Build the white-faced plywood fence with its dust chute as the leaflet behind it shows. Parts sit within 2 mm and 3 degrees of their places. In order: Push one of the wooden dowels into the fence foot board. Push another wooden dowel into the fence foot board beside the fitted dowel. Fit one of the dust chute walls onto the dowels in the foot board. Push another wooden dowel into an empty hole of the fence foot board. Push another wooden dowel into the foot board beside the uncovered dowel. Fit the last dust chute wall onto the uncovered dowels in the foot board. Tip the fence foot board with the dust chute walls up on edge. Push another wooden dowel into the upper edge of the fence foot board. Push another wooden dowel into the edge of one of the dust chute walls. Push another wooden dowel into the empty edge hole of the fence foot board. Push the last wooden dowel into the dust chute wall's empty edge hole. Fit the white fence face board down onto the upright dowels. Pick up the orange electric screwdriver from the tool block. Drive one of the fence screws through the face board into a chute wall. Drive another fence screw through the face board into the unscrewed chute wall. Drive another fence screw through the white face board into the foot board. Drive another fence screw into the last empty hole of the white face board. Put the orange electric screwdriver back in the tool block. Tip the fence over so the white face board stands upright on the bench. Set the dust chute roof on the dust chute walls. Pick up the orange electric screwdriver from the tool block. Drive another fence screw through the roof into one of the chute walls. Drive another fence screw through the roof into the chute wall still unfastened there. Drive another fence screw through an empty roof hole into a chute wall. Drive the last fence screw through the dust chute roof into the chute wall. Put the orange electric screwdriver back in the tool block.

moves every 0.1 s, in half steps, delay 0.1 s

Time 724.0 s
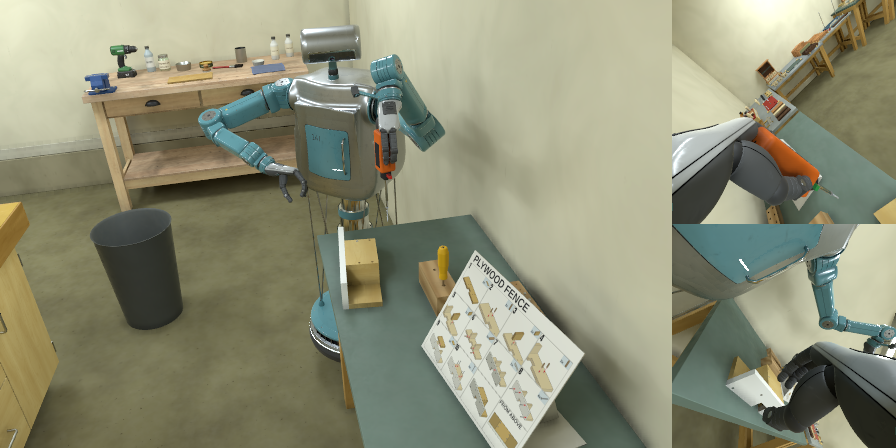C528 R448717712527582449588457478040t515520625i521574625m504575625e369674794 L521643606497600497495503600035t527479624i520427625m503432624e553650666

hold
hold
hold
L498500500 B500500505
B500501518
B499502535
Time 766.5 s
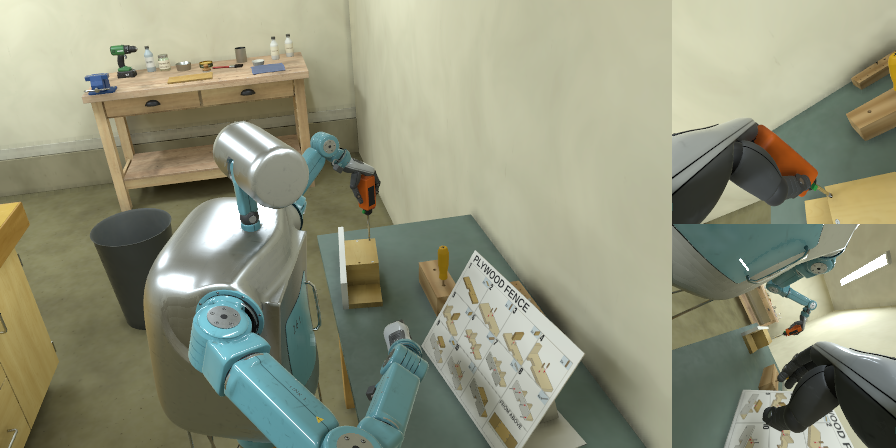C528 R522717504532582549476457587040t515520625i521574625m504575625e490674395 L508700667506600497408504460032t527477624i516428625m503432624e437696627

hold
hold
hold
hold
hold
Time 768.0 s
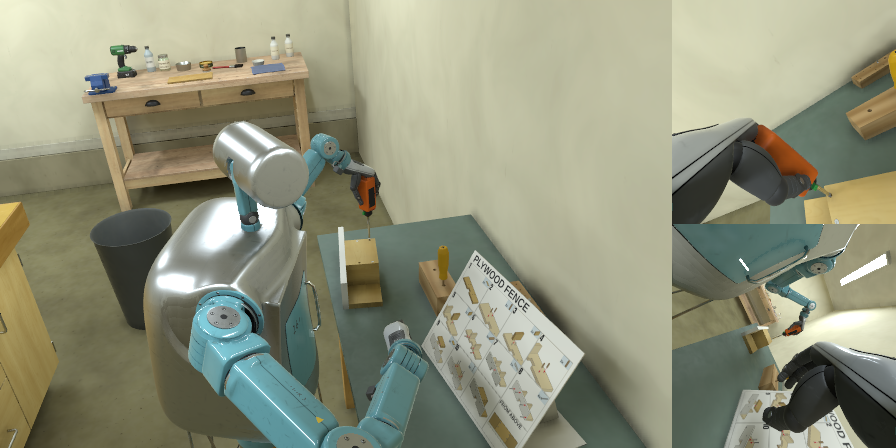C528 R522717504532582549476457587040t515520625i521574625m504575625e490674395 L508702667506600497409504460032t527477624i515428625m503432624e436697627

L498534503
hold
L498534503
hold
L496534502
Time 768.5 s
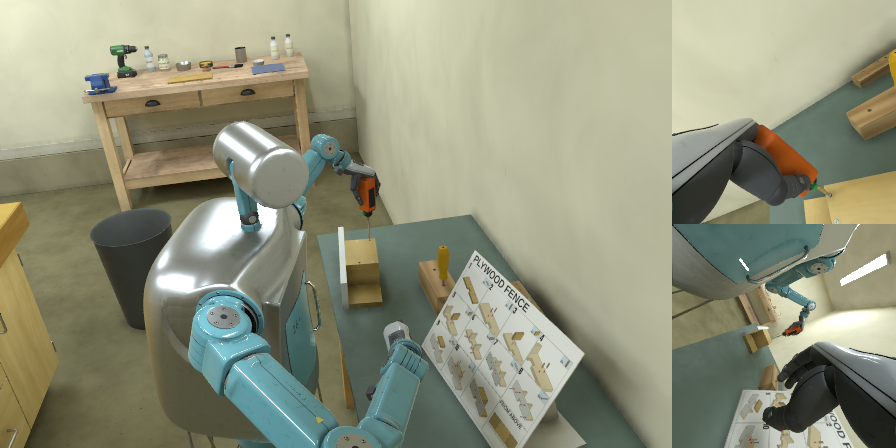C528 R522717504532582549476457587040t515520625i521574625m504575625e490674395 L508702667506600497409504460032t527477624i515429625m503432624e436697627

hold
L497534505
L497534505
L498534503
L498534503
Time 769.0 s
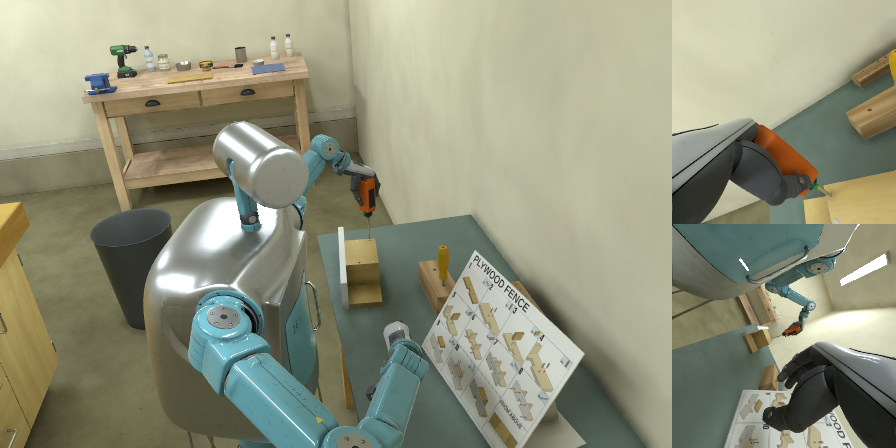C528 R522717504532581549476457587040t515520625i521574625m504575625e490674395 L508702667506600497409504460032t528477624i515428625m503432624e436697626

hold
L498534503
hold
L498534503
hold
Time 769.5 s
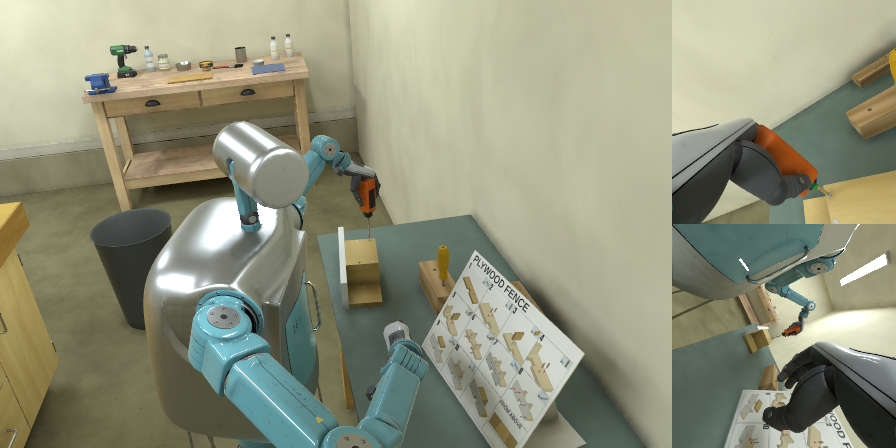C528 R522717504532582549476457587040t515520625i521574625m504575625e490674395 L508703667506600497409504459032t528477624i515429625m503432624e436697626

L496534502
hold
L497534505
hold
L498534503
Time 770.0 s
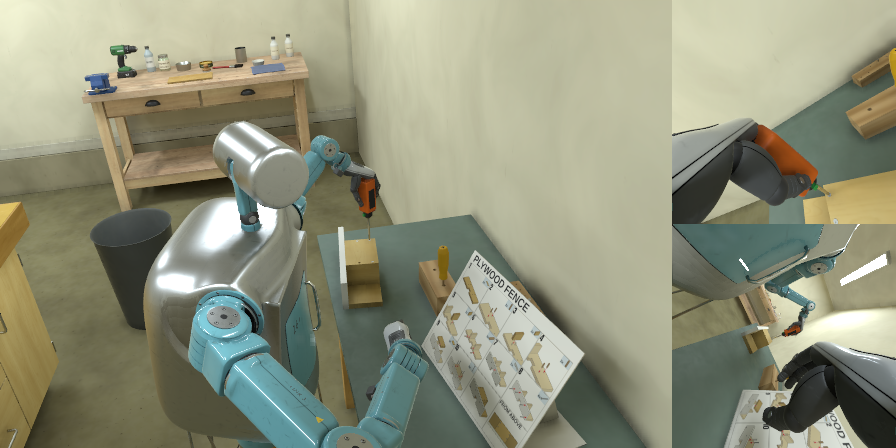C528 R522717504532582549476457587040t515520625i521574625m504575625e490674395 L508703667506600497409504459032t528477624i515429625m503432624e436697626

hold
hold
hold
hold
L496536502
hold
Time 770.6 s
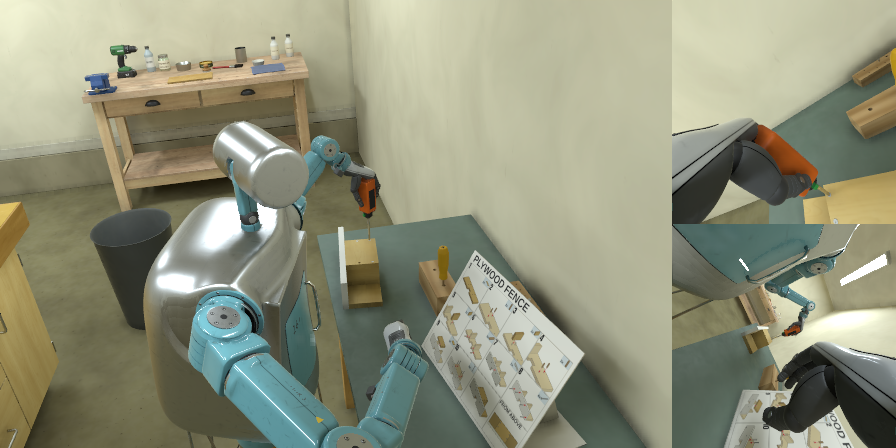C528 R522717504532582549476457587040t515520625i521574625m504575625e490674395 L508703667506600497409504459032t528477624i515429624m503433624e436697626

hold
hold
L500520504t493460483i505528491m501510497
L503506506t492466487i505524493m501508498
L504496505t492469489i504522494m501506498
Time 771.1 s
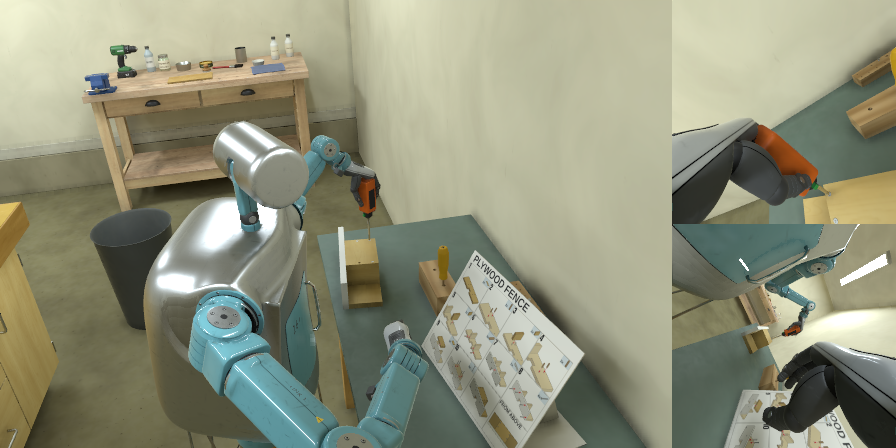C528 R522717504532582548476457587040t515520625i521574625m504575625e490674395 L508703667505600497409504459032t528477624i518428625m503432624e436697626

L500486500t492471491i502520494
L498480499t493473492i501519495m501505498
L500478500t496474493i500518496
L500482500t499475493i500517496
L500488500t500475493
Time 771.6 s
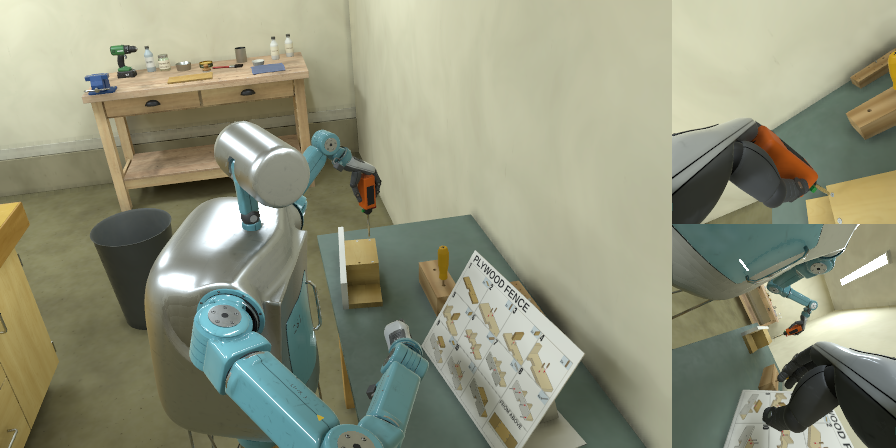C528 R522717505532582548476457587040t515520625i521574625m504575625e490674395 L508699668504600497408503461036t522479624i520428625m504429625e437695628

L500492500t501476493
L500496500t502476494i499516496
hold
Lt502477494
Lm500506498
